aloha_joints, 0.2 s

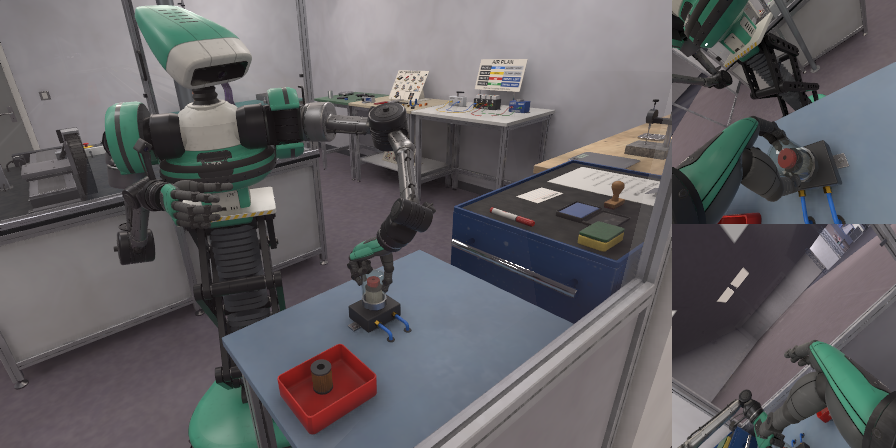R joints 7 10 -20 137 33 -47 73, 421 37 352, 16 99 -4, 98 -15 8, 96, tips 15 -12 123, 21 106 124, 4 106 125, -13 107 122, -28 104 102. L joints 95 55 -113 73 128 -93 -131, 430 331 99, 1 -2 -100, 78 62 -1, 48, tips 16 -16 124, 24 -79 125, 6 -77 125, -10 -43 56, -22 -42 51. Torso joints 331. Base. Camera 1204 127 611, -90 15 -41, 20 98 -7
[1.666, 0.965, -1.980, 1.275, 2.240, -1.622, -2.278, 0.50, 0.016, -0.016, 0.124, 0.024, -0.079, 0.125, 0.006, -0.077, 0.125, -0.010, -0.043, 0.056, -0.022, -0.042, 0.051, 0.125, 0.170, -0.350, 2.393, 0.583, -0.824, 1.271, 1.00, 0.015, -0.012, 0.123, 0.021, 0.106, 0.124, 0.004, 0.106, 0.125, -0.013, 0.107, 0.122, -0.028, 0.104, 0.102, 0.331, 0.000, 0.000, 0.000]

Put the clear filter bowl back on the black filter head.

[1.696, 0.863, -2.014, 1.286, 2.079, -1.770, -2.607, 0.34, 0.019, -0.045, 0.117, 0.023, -0.064, 0.123, 0.006, -0.064, 0.122, -0.010, -0.042, 0.056, -0.021, -0.041, 0.051, 0.126, 0.170, -0.349, 2.398, 0.583, -0.827, 1.272, 1.00, 0.015, -0.012, 0.123, 0.021, 0.106, 0.124, 0.004, 0.106, 0.125, -0.013, 0.107, 0.122, -0.028, 0.104, 0.102, 0.330, 0.000, 0.000, 0.000]
